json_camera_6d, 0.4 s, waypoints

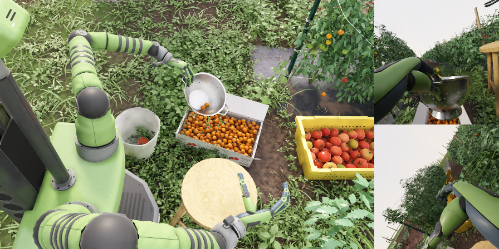R 231 177 966, 25 -78 57, 97 24 -10, 118, tips 15 -28 141, 23 110 144, 6 110 144. L 3 -215 1653, 40 80 46, -84 12 52, 6, tips 12 -26 147, 25 -48 144, 5 -46 143. Camera 1824, 5 -57 -82
{"right": {"position": [0.231, 0.177, 0.966], "rotation": [0.056, -0.572, -0.818, 0.966, 0.239, -0.101], "gripper": 0.118, "thumb": [0.015, -0.028, 0.141], "index": [0.023, 0.110, 0.144], "middle": [0.006, 0.110, 0.144]}, "left": {"position": [0.003, -0.215, 1.653], "rotation": [-0.358, 0.594, -0.720, -0.844, 0.124, 0.522], "gripper": 0.006, "thumb": [0.012, -0.026, 0.147], "index": [0.025, -0.048, 0.144], "middle": [0.005, -0.046, 0.143]}}

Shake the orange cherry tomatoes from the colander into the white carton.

{"right": {"position": [0.231, 0.177, 0.966], "rotation": [0.055, -0.571, -0.819, 0.966, 0.239, -0.102], "gripper": 0.118, "thumb": [0.015, -0.028, 0.141], "index": [0.023, 0.110, 0.144], "middle": [0.006, 0.110, 0.144]}, "left": {"position": [-0.012, -0.202, 1.763], "rotation": [-0.178, 0.701, -0.690, -0.932, 0.105, 0.347], "gripper": 0.000, "thumb": [0.017, -0.061, 0.143], "index": [0.018, -0.027, 0.133], "middle": [0.005, -0.034, 0.136]}}
